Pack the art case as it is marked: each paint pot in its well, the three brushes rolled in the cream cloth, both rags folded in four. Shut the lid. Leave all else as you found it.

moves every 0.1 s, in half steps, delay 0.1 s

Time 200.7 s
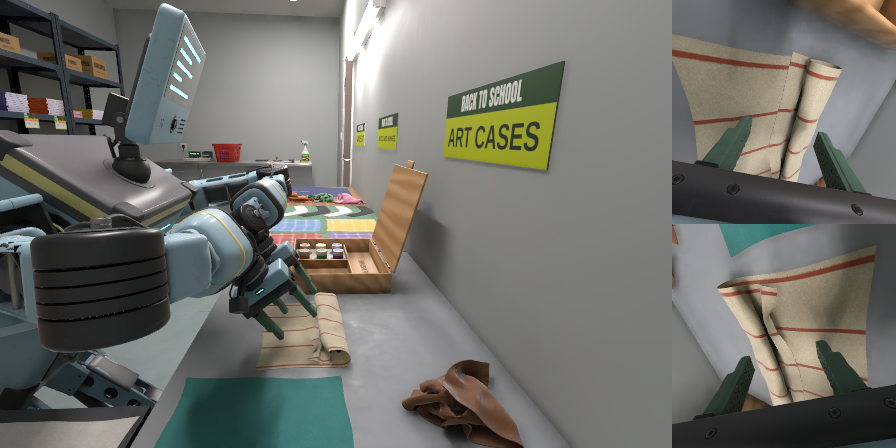C513 R481590407555582516418556494070e449530322 L481590432556583492583445506070e455532513

R514492500498500531500 L513492501498500531500
R521496501498500531500 L520498500498500531500
R524498504498500531500e510492518 L523500503498500531500
R524502501498500531500 L523500500498500531500e503506494
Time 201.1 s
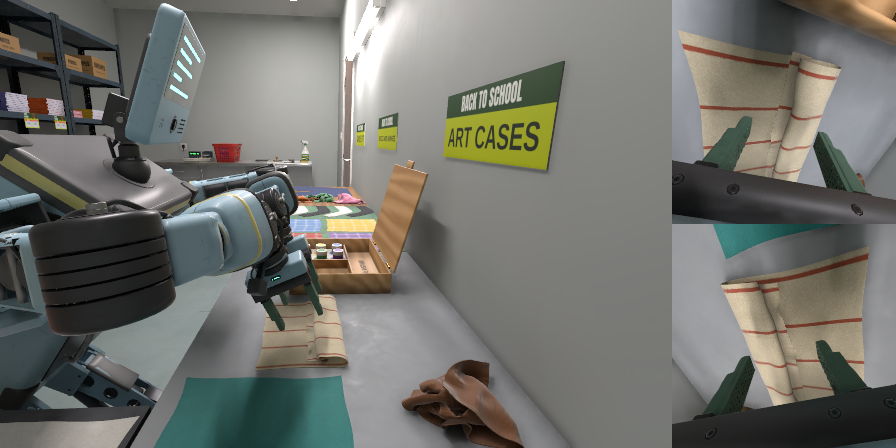C513 R484587407534593515407536493070e450528323 L484588432535593491594465507070e455532514

R523500500499500530500 L523500500498500531500
R523498500499500530500 L523498500498500531500
R521502501499500530500 L521500501497500528500
R521500501499502527500 L520498503497500525500
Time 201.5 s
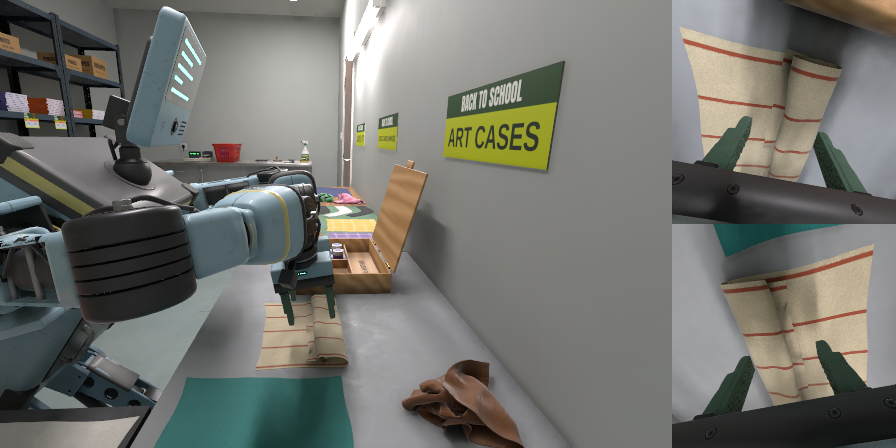C513 R489587407511598513401512492070e453528329 L489588433512599489599489507070e456535511

R516500501497500520500 L516498501499500521500
R510500501499500513500 L508500500500500514500
L504500501
R500500500
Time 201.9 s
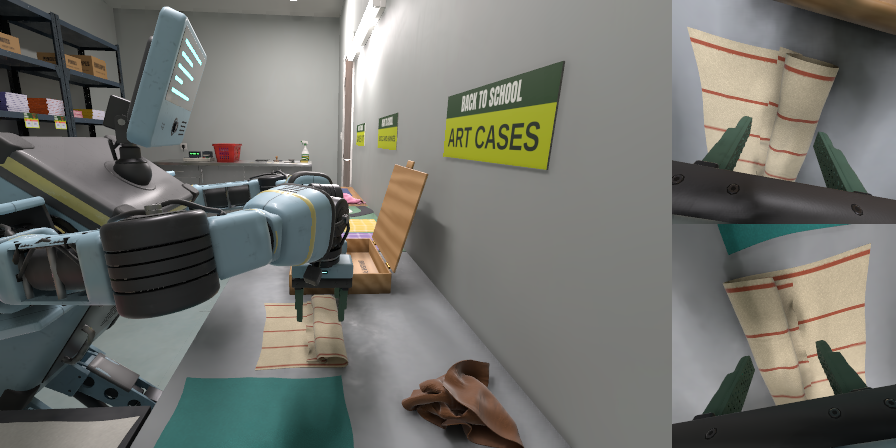C513 R493587408495599512400496493070e456530334 L492587433496599487600505507070e457538507

R500500500500500500500 L500500500
hold
L501502499
R507506501 L507506501
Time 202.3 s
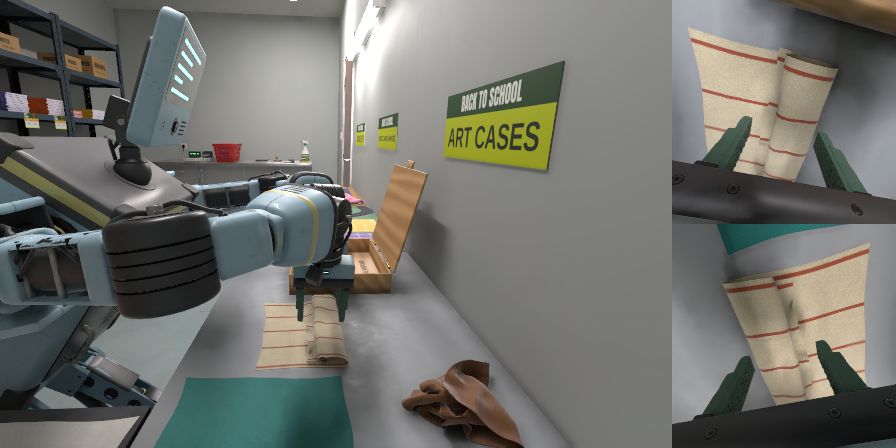C513 R493587408494599512400495493070e456531334 L492587433495599487600506507070e457538507

R514512500499500499500 L513512501500500497500
R520520500 L518520501
R521524501 L520526503500502497500
R516526501e506508508 L513526501
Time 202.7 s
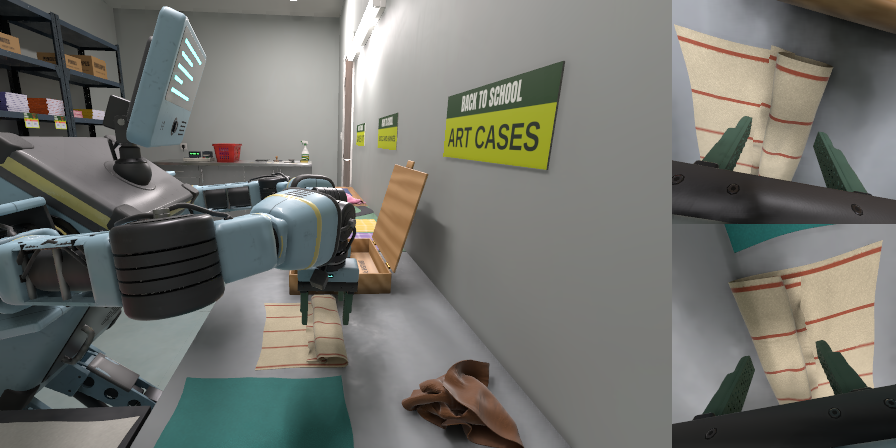C513 R495590408495599512400496493070e457532336 L495590433497599487600504507070e457539506

R506526500e503502503 L506526500
R501524499e501506501 L503524500
R500524500e501514499 L500524500
R500520500e500510497 L500520500
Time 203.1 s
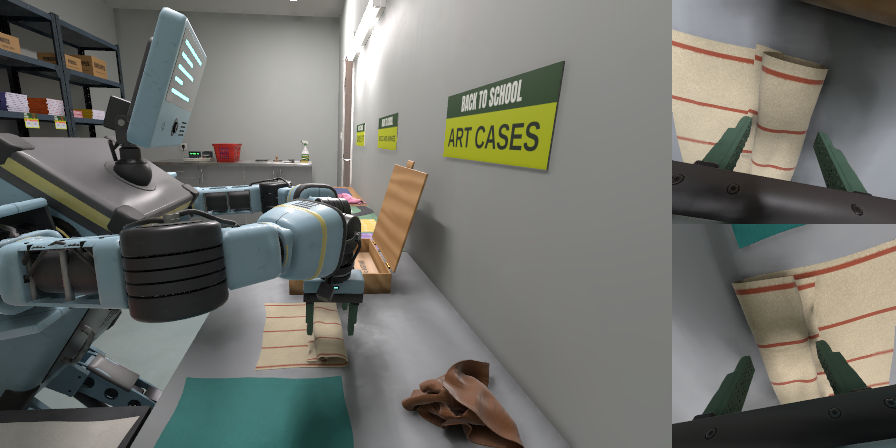C513 R497595408495599512400496493070e458534337 L497596433497599487600503506070e457542506

R500514500 L500516500
R500508500
hold
hold
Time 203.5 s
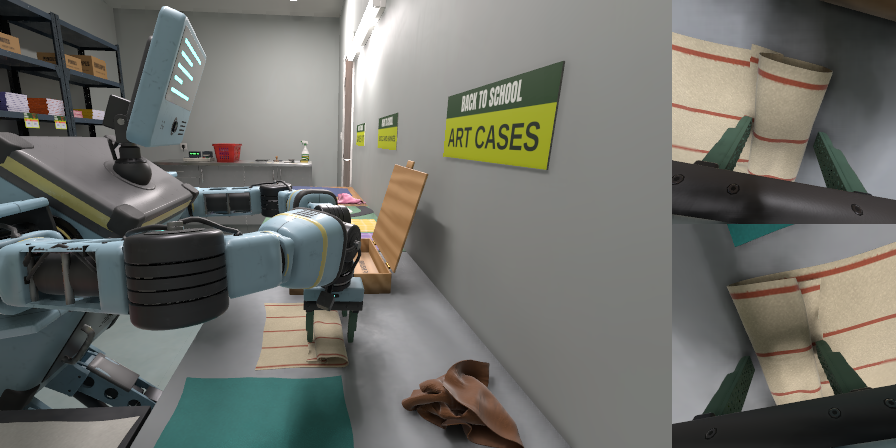C513 R497599408495599512400496493070e458535337 L497599433497599488600504506070e457544506

R501498501500502497495 L501498501500498500495
R503498503500502497489 L504498501500498500489
R504500501 L506498500
R506500500500500500495 L506500500500500500495
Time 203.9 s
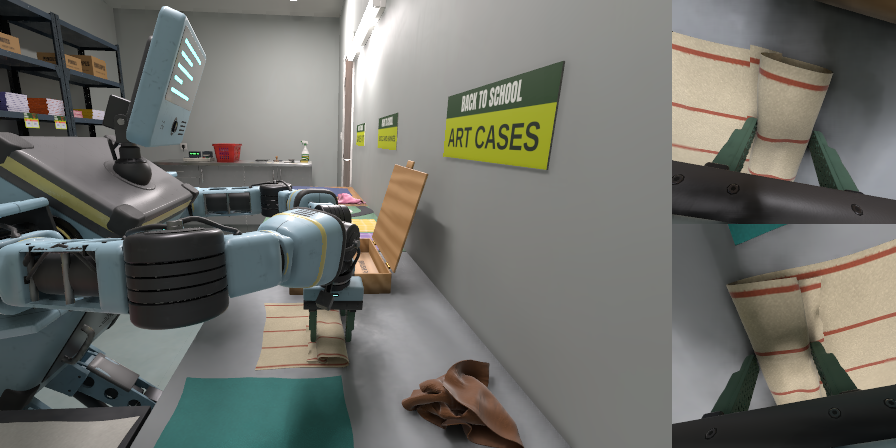C513 R498598408496599512400497494059e458535337 L497599434497599488600504507059e457544506

R507500499 L506500500
R506500500500500500495 L506500500500500500495
R506500500 L506500500
R507500501500500500495 L506500500500500500495
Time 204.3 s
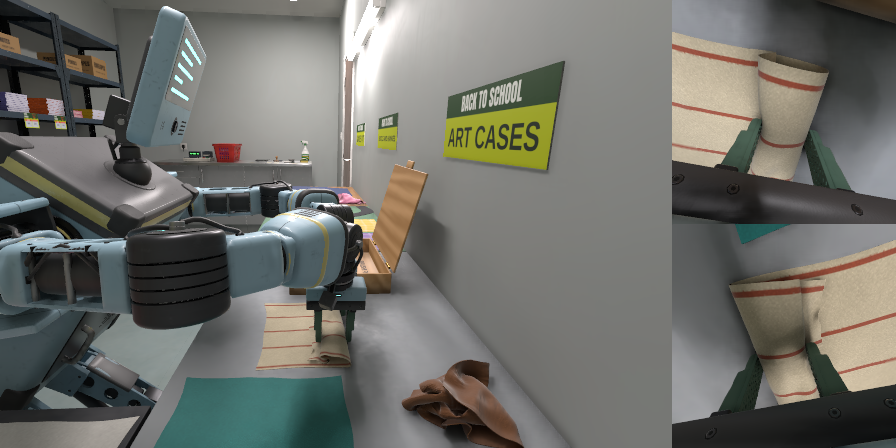C513 R499598408496599512400497494049e458535337 L499599434497599488600504507049e458544505

R507500501 L506500500
R506500500500500500494 L506500500500500500494
R506500500 L506500500
R507500501500500500493 L506500500500500500493
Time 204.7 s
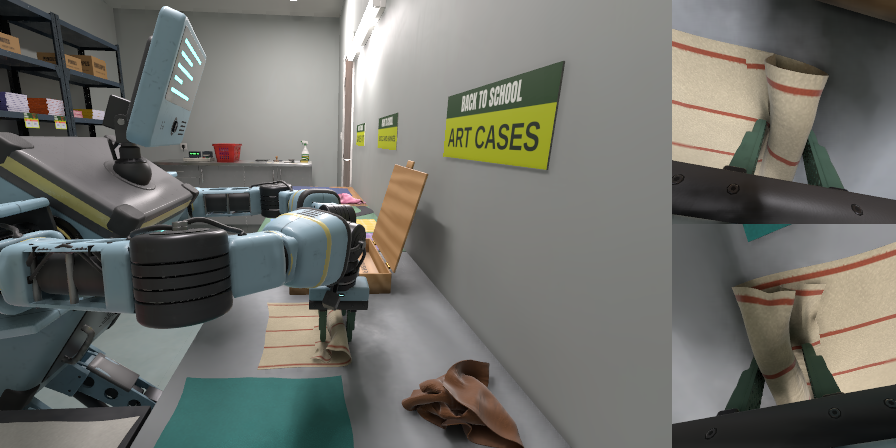C513 R500598408496599512400497494039e459536338 L500599434497599488600504507038e458544504

R506500500 L507500501
R506500500500500500495 L507500501500500500495
R506500500 L506500500
R506500500500500500497 L504502501
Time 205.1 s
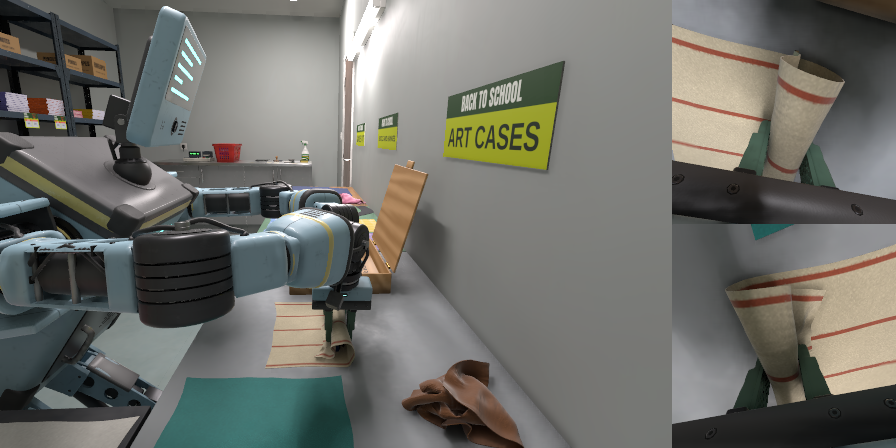C513 R502598408496599512400497493030e459536339 L501599434497599488600504507030e458544503

hold
hold
R500500500499502499496
R500500500499502499509
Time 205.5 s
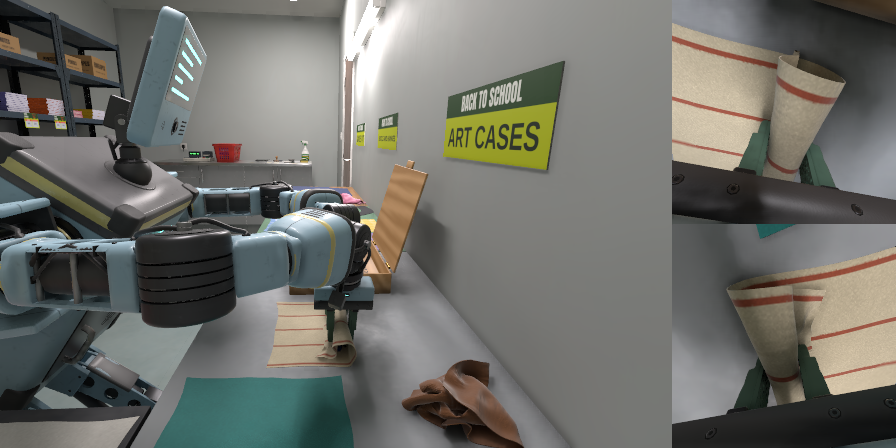C513 R502598408496599512400497493029e459536339 L502599434498599487600503508030e458544503

R500500500500500500490
R500500500500500500497
hold
R503500500500502500490
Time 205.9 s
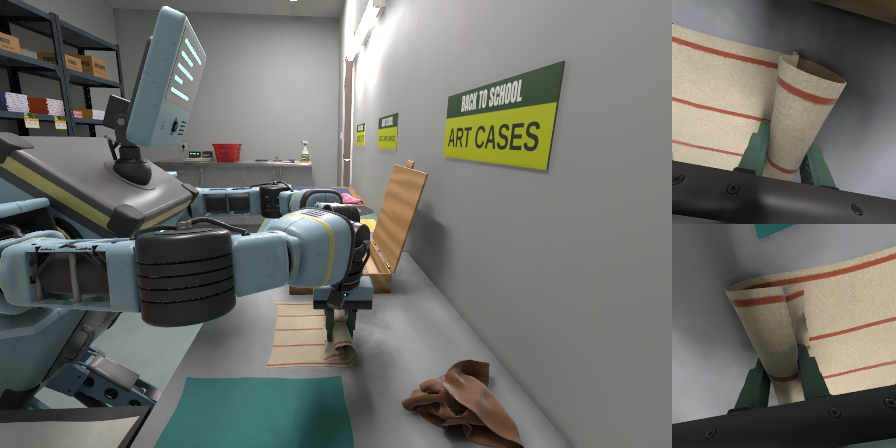C513 R502598408496599511400497493029e459536339 L502599434498599488600503507030e458544503

R501500499500502500490
R501500499500502500490
hold
hold
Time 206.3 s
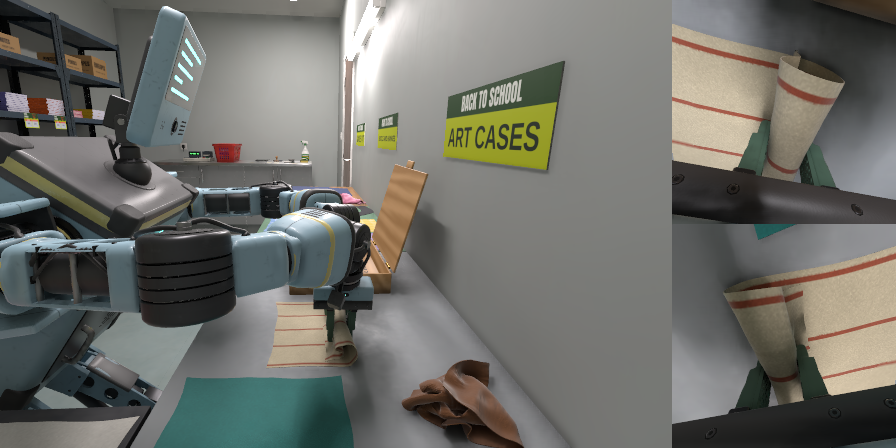C513 R502598408495599512400496493027e459536339 L502599434498599488600503507030e458544503

hold
R503500500500502497500
hold
R503500500
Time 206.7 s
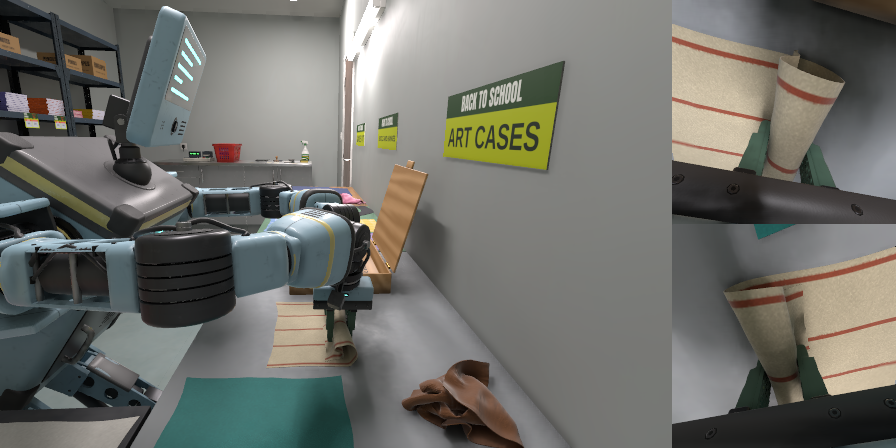C513 R502598408496599512400497493027e459536339 L502599434498599488600503507030e458544503

hold
hold
hold
hold
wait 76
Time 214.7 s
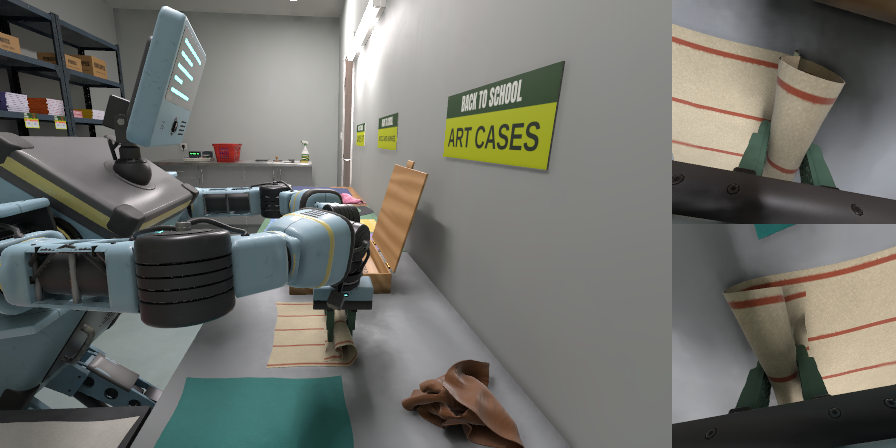C513 R502598408496599512400497493027e459536339 L502599434498599488600503507030e458544503

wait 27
R503500500500502497500 L500500497500500497500
hold
R501500499500502497500 L499500499500500497500
hold
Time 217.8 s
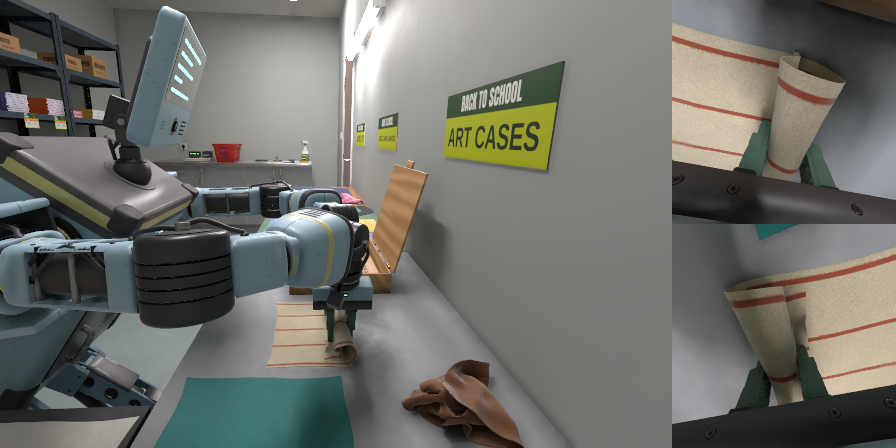C513 R502598408497599512400498493027e459536339 L502599434499599488600502507030e458544503

R501500501
R500500500500500500500 L500500500
hold
hold
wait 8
